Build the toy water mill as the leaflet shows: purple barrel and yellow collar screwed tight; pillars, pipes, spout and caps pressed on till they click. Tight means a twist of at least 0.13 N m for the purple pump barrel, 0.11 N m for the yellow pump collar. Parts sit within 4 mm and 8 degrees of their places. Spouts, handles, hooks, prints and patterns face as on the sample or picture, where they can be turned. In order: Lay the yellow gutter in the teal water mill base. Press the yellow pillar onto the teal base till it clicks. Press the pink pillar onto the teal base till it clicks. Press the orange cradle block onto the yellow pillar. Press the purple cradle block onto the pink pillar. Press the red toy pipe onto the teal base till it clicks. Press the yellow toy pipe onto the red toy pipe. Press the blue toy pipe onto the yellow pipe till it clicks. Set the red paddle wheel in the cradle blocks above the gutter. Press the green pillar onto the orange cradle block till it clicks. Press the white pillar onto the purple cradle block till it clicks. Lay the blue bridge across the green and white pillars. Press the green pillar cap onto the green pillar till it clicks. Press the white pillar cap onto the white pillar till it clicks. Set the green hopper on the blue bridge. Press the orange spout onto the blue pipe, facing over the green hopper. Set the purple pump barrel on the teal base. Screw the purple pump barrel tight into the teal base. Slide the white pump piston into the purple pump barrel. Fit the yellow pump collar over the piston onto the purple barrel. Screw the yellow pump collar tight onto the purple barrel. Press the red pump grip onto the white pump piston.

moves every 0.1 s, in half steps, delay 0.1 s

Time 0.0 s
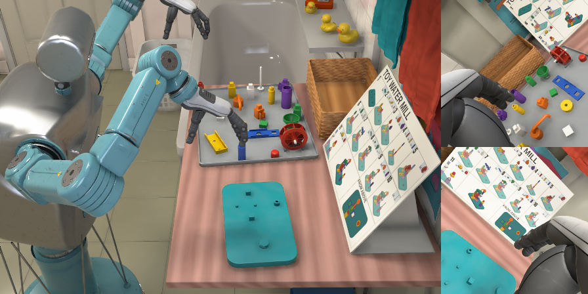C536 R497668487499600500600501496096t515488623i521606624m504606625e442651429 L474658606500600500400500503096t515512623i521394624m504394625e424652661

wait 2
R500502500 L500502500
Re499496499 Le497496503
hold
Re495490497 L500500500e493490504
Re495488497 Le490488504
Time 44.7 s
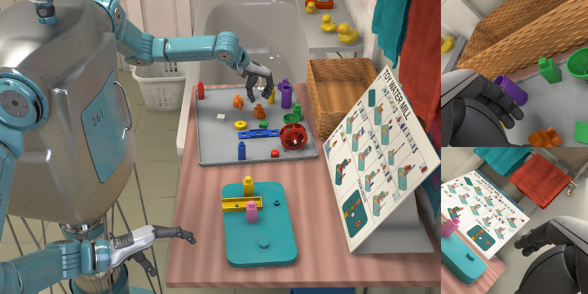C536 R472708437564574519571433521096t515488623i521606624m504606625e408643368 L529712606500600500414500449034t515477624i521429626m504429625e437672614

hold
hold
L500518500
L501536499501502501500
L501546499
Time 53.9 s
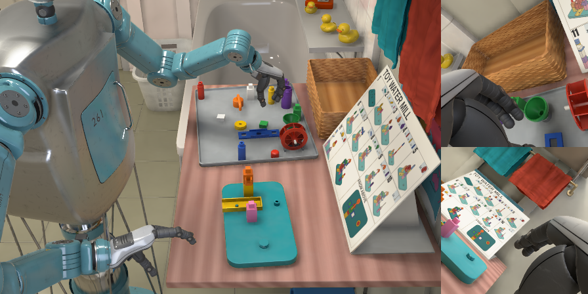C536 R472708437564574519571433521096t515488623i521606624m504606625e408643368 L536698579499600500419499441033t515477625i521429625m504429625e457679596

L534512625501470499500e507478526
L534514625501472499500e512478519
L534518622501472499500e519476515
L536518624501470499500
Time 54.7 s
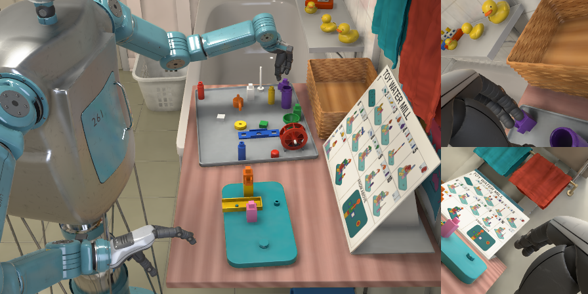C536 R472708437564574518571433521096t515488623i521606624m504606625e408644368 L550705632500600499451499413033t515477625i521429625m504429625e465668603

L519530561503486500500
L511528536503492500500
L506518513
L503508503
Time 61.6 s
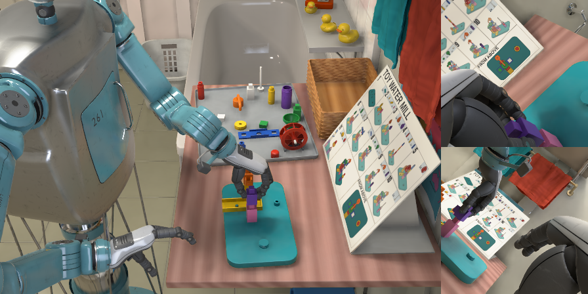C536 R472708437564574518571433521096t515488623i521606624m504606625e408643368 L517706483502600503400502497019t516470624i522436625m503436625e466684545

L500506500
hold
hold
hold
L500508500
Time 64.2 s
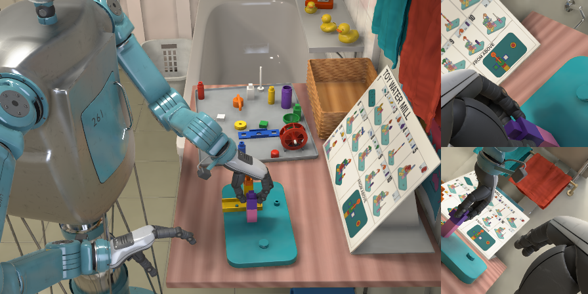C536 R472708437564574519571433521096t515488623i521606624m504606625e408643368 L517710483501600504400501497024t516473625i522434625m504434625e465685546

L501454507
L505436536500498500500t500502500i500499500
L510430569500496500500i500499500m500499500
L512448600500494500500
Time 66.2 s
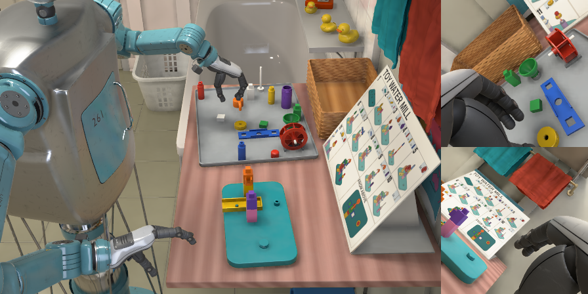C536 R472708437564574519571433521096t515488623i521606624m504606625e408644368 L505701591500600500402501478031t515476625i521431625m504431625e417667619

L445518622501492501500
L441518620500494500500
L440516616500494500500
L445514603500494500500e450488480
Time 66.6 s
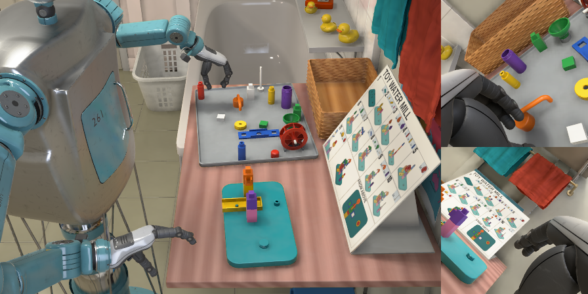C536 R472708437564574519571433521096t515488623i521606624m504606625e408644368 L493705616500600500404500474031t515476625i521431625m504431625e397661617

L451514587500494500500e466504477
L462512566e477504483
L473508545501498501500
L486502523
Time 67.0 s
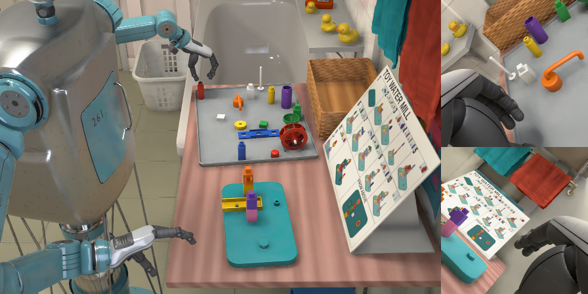C536 R472708437564574519571433521096t515488623i521606624m504606625e408644368 L483708635500600499405500470031t515476625i521431625m504431625e389660613

hold
L500500500
hold
hold
L500518497
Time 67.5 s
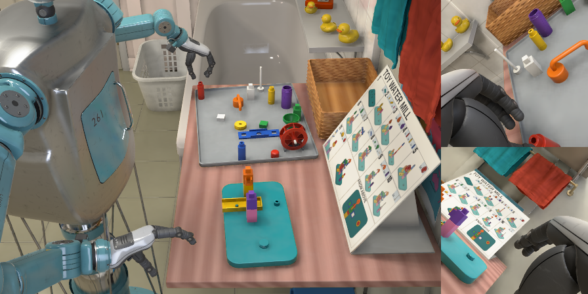C536 R472708437564574518571433521096t515488623i521606624m504606625e408643368 L481708638500600500405500470031t515476625i521431625m504431625e388659613

L499536499
L499544499
L500544500
L500538500
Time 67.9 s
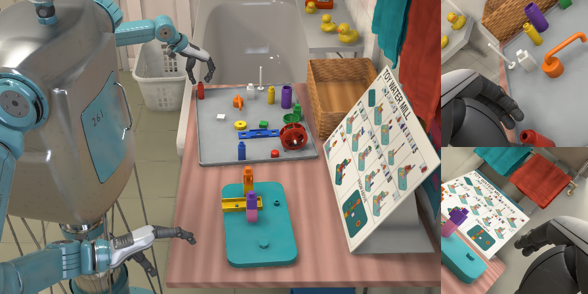C536 R472708437564574519571433521096t515488623i521606624m504606625e408644368 L481715638500600500405500470031t515476625i521431625m504431625e389662611

L500528500
L500514500
hold
L500500500
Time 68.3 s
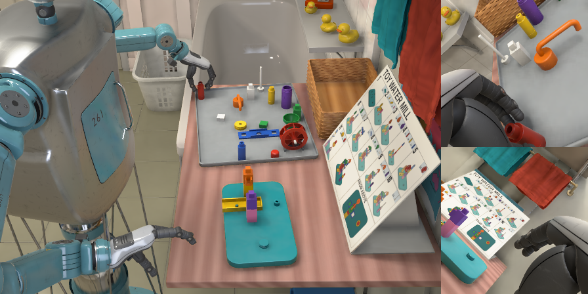C536 R472708437564574519571433521096t515488623i521606624m504606625e408644368 L481720638500600500405500470031t515476625i521431625m504431625e389664610

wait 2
Lt500494500i500504500m500505500
hold
Lt500494500i500504500m500505500
Lt500495500i500505500m500505500
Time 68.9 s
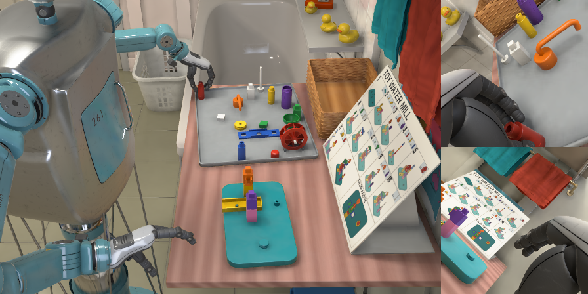C536 R472708437564574519571433521096t515488623i521606624m504606625e408643368 L481720638500600500405500470022t515472625i521434625m504435625e389664610

Lt500495500m500505500
Lt500500499i500505500m500503500
Lt500494498i500503499m500502499
Lt501483495i500508497m500504498
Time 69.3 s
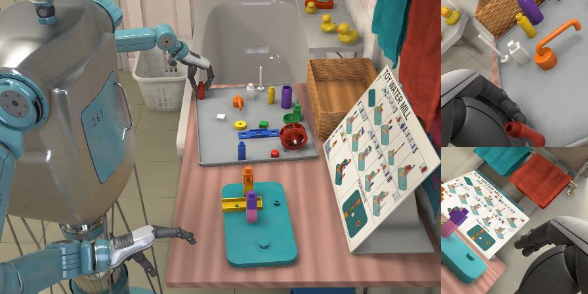C536 R472708437564574519571433521096t515488623i521606624m504606625e408643368 L481720638500600500405500470018t515471625i521438626m504438626e389664610

Lt503473490i499513494m500507496
Lt503473489i499516494m500509496
L503486497m501510496
L505462493t502476490i500517494
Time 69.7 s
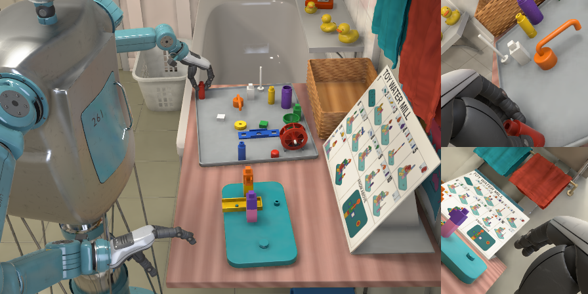C536 R472708437564574519571433521096t515488623i521606624m504606625e408644368 L481720638500600500405500470013t516466624i521437625m503438625e389664610

L521448473
L549450438
L570460410
L576470397
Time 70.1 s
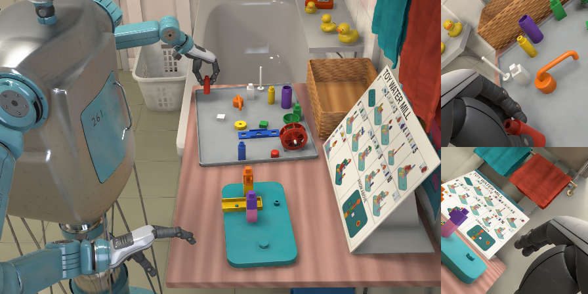C536 R472708437564574518571433521096t515488623i521606624m504606625e408644368 L490709626500600500405500470013t516466624i522438625m504438625e395665613

L577480391
L574486388
L571488388
L569490385499500499500
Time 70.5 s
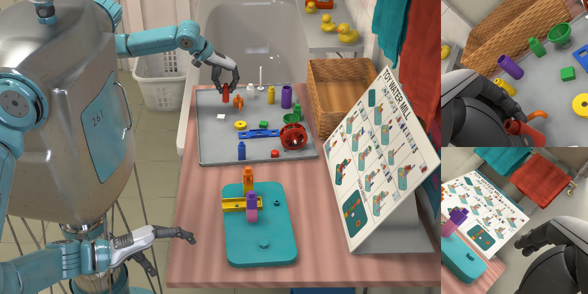C536 R472708437564574518571433521096t515488623i521606624m504606625e408644368 L504706606500600500405500469013t516466624i522438625m504438625e408670614

L563492382
L559494380
L556496377
L554498374
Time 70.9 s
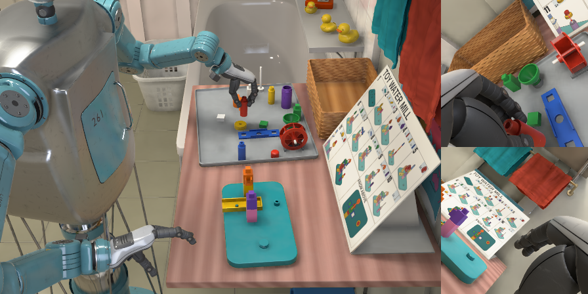C536 R472708437564574518571433521096t515488623i521606624m504606625e408644368 L517704581500600500405500469013t516466624i522438625m504438625e430676611

L549498372
L544498372
L538500369
L533502369
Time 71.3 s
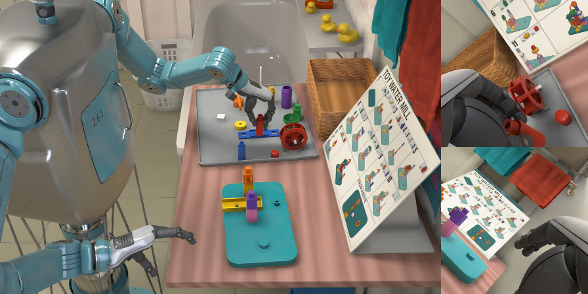C536 R472708437564574518571433521096t515488623i521606624m504606625e408644368 L527704555500600500405500469013t516466624i522438625m504438625e450684593

L529504367
L524506368
L519508368
L513512368t501477491i498517493m500511495
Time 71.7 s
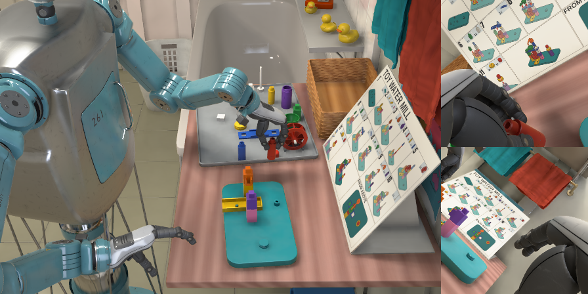C536 R472708437564574518571433521096t515488623i521606624m504606625e408644368 L533705527500600500405500469013t516466624i522438625m504438625e462686571

L507516376
L502518388e516484419
L500522414e510486440
L499524442
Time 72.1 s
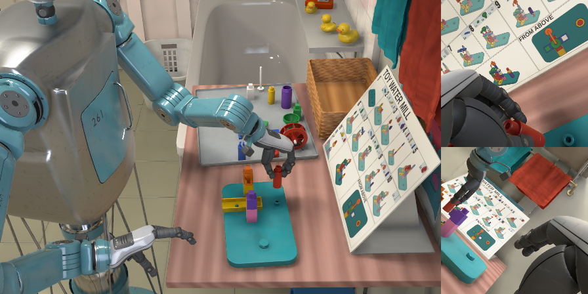C536 R472708437564574518571433521096t515488623i521606624m504606625e408644368 L534709500500600500405500469013t516466624i522438625m504439625e468683548

L499520469
L499510487
hold
hold
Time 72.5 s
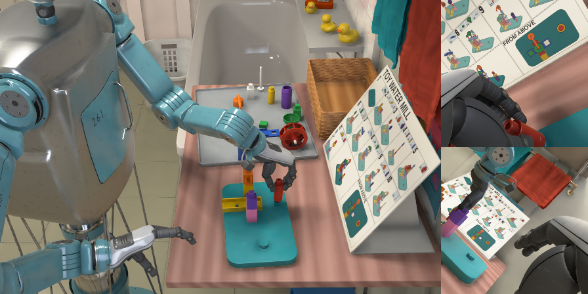C536 R472708437564574519571433521096t515488623i521606624m504606625e408644368 L534712496500600500405500469013t516466624i522438625m504439625e467683545

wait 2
L497504500501500499500
L494510500502500496500
L494510500
L497508500
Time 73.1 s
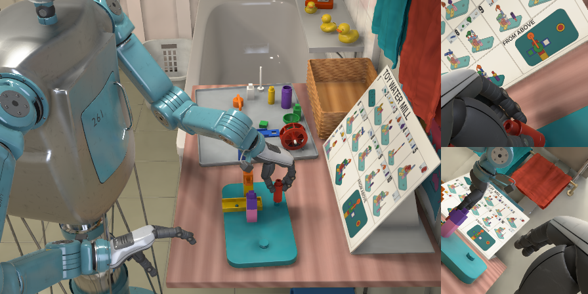C536 R472708437564574518571433521096t515488623i521606624m504606625e408644368 L534713496502600500405502469013t516466624i522438625m504439625e467683545

L501506501
L501506501
L500504500
hold
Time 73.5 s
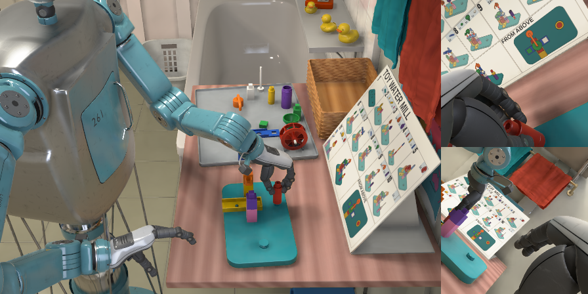C536 R472708437564574518571433521096t515488623i521606624m504606625e408644368 L534714496502600500405502469013t516466624i522438625m504439625e466684545

hold
Lt500476491
hold
L500502500
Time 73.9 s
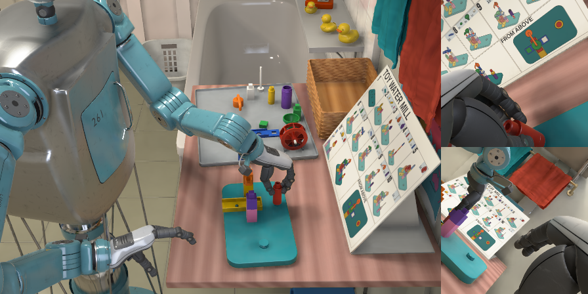C536 R472708437564574519571433521096t515488623i521606624m504606625e408644368 L534715496502600500405502469013t516467624i522438625m504439625e466684545

L500508500
L500516500501500501500
L500522503
L500524503501500501500
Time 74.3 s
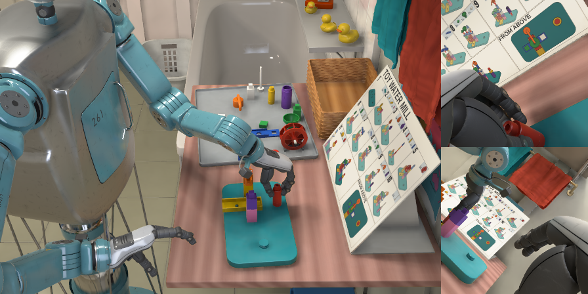C536 R472708437564574518571433521096t515488623i521606624m504606625e408644368 L534716496502600501405502470013t515467624i522439624m504439625e466684545

L500532506503498503500
L500534506504498504500
L500534506t504473489i498514495m501508497
L497522505503500503500
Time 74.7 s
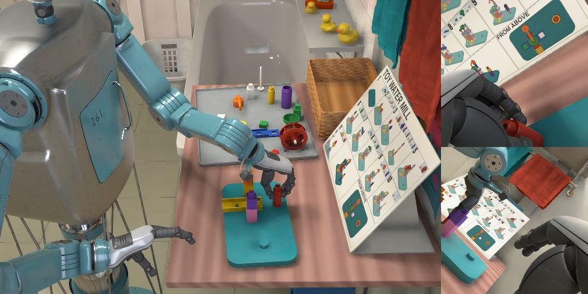C536 R472708437564574518571433521096t515488623i521606624m504606625e408644368 L534718496502600502405502469013t514468624i522440624m504440624e466684545

L497500503500500500500
L497494503497500500500
L498494504
hold
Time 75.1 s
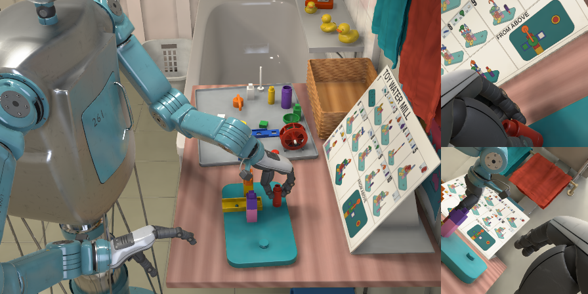C536 R472708437564574519571433521096t515488623i521606624m504606625e408644368 L534718496502600501405502469014t514467624i521439624m504439624e465684545

hold
L500496500
L500498500
L500502500
L500504500501500501500
L501506501
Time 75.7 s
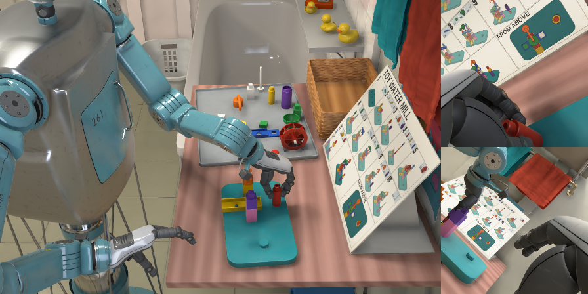C536 R472708437564574518571433521096t515488623i521606624m504606625e408643368 L534718496502600501405502469014t514468624i521439624m504439624e465684545

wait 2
Lt502480493i500512496m500507498
Lt501493498i500504499m500502499
L499504501t500501500i500499500m500499500
L499502501t500501500i499498500m500498500
L499500501t500501500i499498500m500498500
L500496500t500502500i500498500m500498500
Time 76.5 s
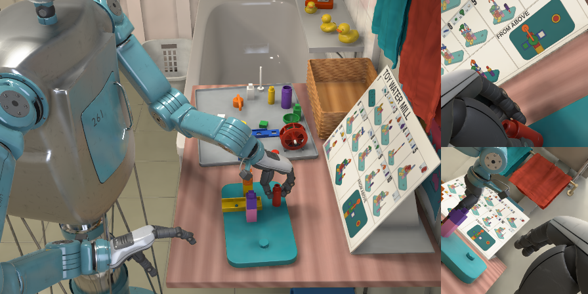C536 R472708437564574519571433521096t515488623i521606624m504606625e408644368 L534718496501600501405502469017t514470624i521438625m504438624e465684545

L500476500t500506499i500495500m500494500
L500454506t501506500i500493501
L501434531500498500500t501504500m500497501e517492519
L504428561500494500500i500499501e519494539
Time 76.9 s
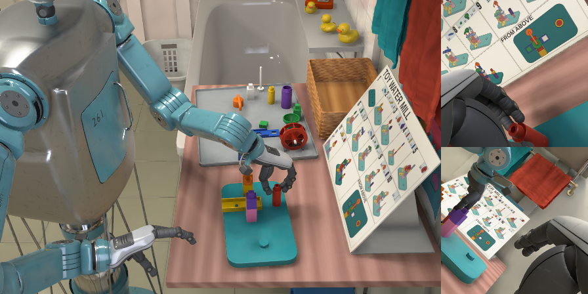C536 R472708437564574519571433521096t515488623i521606624m504606625e408643368 L533711497501600501405501469029t514475624i521431625m504432624e467683546

L508446595500492500500t500499500m501500501
L508470617500492500500t500499500
L507486628501490501500
L506492629501490501500
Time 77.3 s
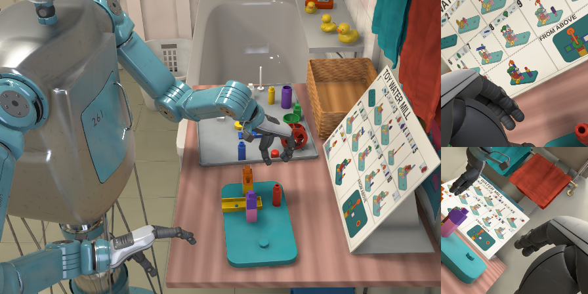C536 R472708437564574519571433521096t515488623i521606624m504606625e408643368 L535702514502600501406502465029t515475624i521431626m504432626e468684557

L508496629500490500500e481502587
L508498629500490500500e478496587
L508500629500490500500e477494582
L507502628500490500500e473492578
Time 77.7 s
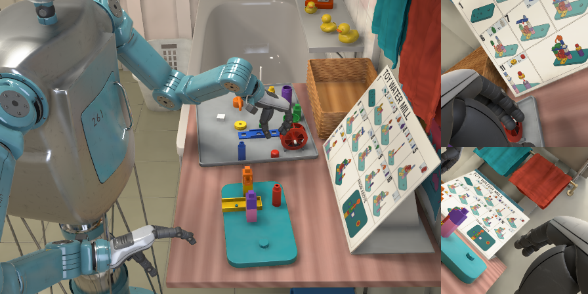C536 R472708437564574519571433521096t515488623i521606624m504606625e408643368 L536700542501600501409501458029t515475624i521432626m505432626e464685575

L507502628501488501500e471488572
L508504629501490501500
L508506629500490500500
L506508629500490500500
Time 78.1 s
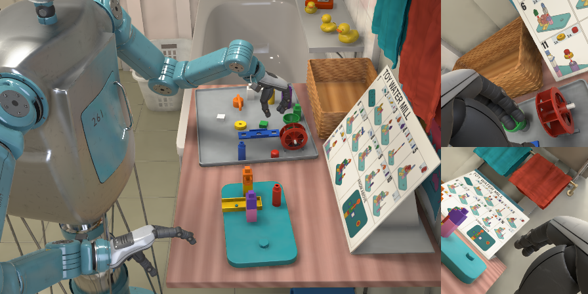C536 R472708437564574519571433521096t515488623i521606624m504606625e408643368 L538701569500600501413501451029t515475624i521432626m505432626e458682590

L507508628500490500500
L507510628500490500500
L507514628500490500500
L507514625500490500500
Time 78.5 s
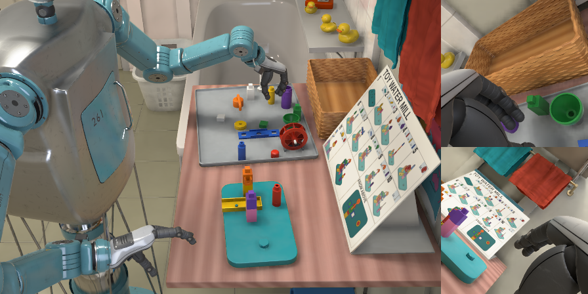C536 R472708437564574519571433521096t515488623i521606624m504606625e408643368 L539703596500600500416500445029t515475624i521432626m505432626e452678601

L507516612500490500500
L505518595501492499500
L503518570501494499500
L503514548
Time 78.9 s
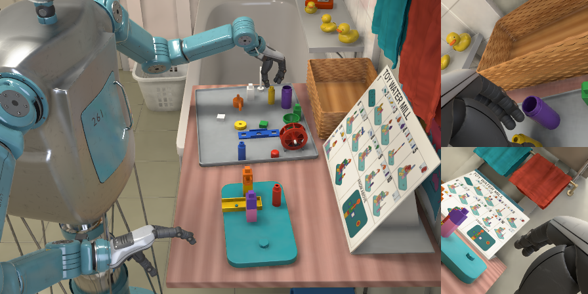C536 R472708437564574519571433521096t515488623i521606624m504606625e408643368 L540706622500600500420500440029t515475624i521432626m505432626e449673608

L501508526500498500500
hold
hold
hold
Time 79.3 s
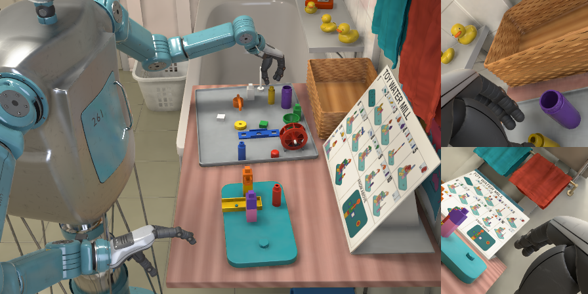C536 R472708437564574518571433521096t515488623i521606624m504606625e408643368 L541708627500600499421500439029t515475624i521432626m505432626e449673609

L500518497e499500501
L501536499
L500544500
L500544500
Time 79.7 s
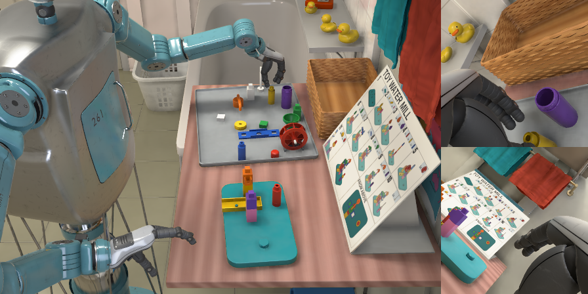C536 R472708437564574519571433521096t515488623i521606624m504606625e408643368 L541711626500600500421500439029t515475624i521432626m505432626e449673609

L500538500
L500528500
L500514500
hold
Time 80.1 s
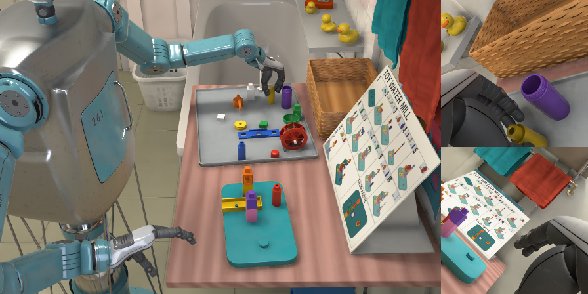C536 R472708437564574519571433521096t515488623i521606624m504606625e408643368 L541719626500600500421500439029t515475624i521432626m505432626e448675607

hold
Lt500498500i500504500m500503500
Lt500495500i500507500m500506500
hold
Lt500496500i500507499m500506499
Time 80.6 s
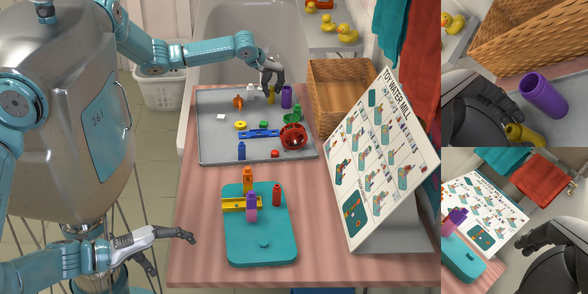C536 R472708437564574519571433521096t515488623i521606624m504606625e408643368 L541720626500600500421500439024t515473624i521435626m505434626e448675606

Lt500496500i500507499m500506499
Lt500501500i500502500m500503500
Lt501490497i500506498m500502499
L500502500t502479493i500511495m500504497
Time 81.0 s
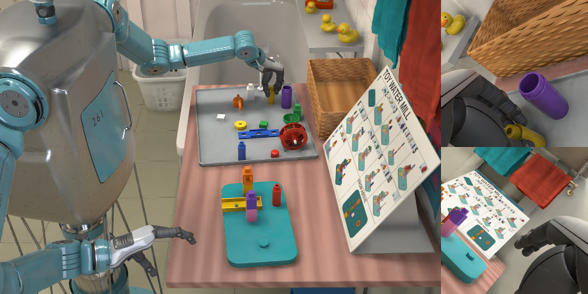C536 R472708437564574519571433521096t515488623i521606624m504606625e408643368 L541720626500600500421500439017t515472625i521440626m504439626e448675606

L499498499t503471489i499516493m500507496
L500476497t503474490m500508496
L499452490500504500500i499516494m500510497
L498436459500516500500m500510496
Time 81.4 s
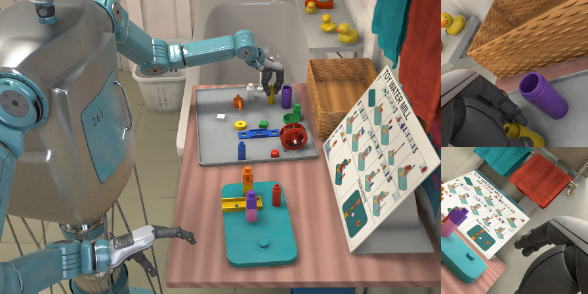C536 R472708437564574519571433521096t515488623i521606624m504606625e408643368 L541718626500600500421500439013t515468624i521441625m504439625e448675607

L496434423500530500500m501510496
L493444396500540500500
L494456382500546500500
L493468375500548500500
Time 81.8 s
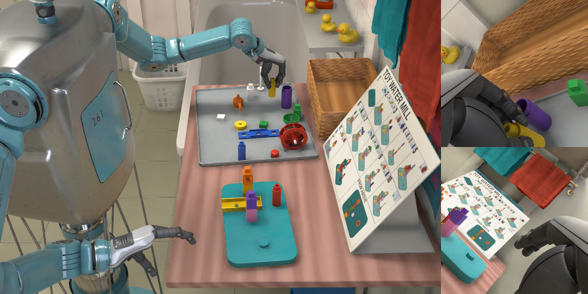C536 R472708437564574518571433521096t515488623i521606624m504606625e408643368 L540705612501600500411501454013t515468624i522442625m504439625e447674609

L493474372499548501500
L493478372499550501500
L493480372499550501500
L493482372499550501500
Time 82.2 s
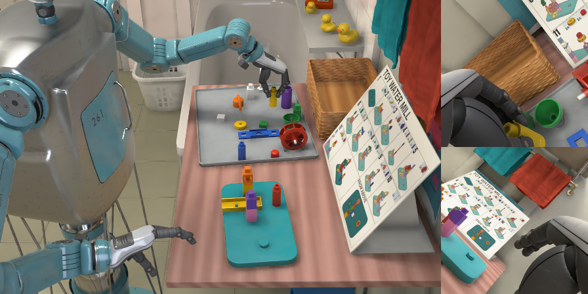C536 R472708437564574518571433521096t515488623i521606624m504606625e408643368 L538699582500600501400500493013t515468624i522442625m504439625e451675606

L493484372500550500500
L494486371500550500500
L494488371497550500500
L493488372497548500500
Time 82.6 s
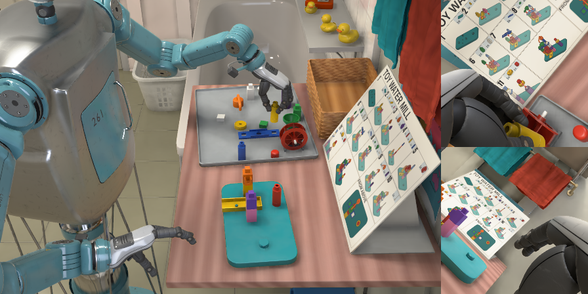C536 R472708437564574518571433521096t515488623i521606624m504606625e408643368 L537696559500600501403500524013t515468624i522442625m504439625e458675601

L491490373499548501500
L493494372500550500500
L493498372500550500500
L493500372499548501500
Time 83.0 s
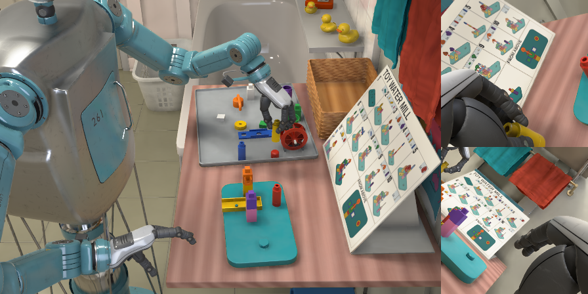C536 R472708437564574518571433521096t515488623i521606624m504606625e408643368 L536694532500600501418500557013t515468624i522442625m504439625e468676590

L493504375497548500500
L495510389499544499500
L495516408499536499500
L495520435499524501500
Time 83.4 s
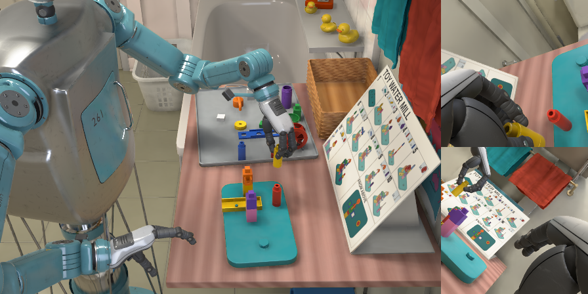C536 R472708437564574518571433521096t515488623i521606624m504606625e408643368 L534695506500600501442500581013t515468624i522442625m504439625e477674575

L497524460499516501500
L498516483
hold
hold
